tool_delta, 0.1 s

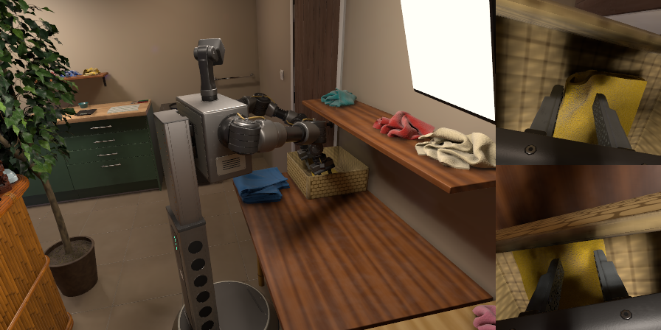R 364 764 1486, 32 95 -3, -94 31 -17, 37. L 326 764 1708, 29 95 14, 94 -31 17, 36. Base. Camera 822, -2 40 92, 100 6 0

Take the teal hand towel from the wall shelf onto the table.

R503500501 L500500500 B500500500
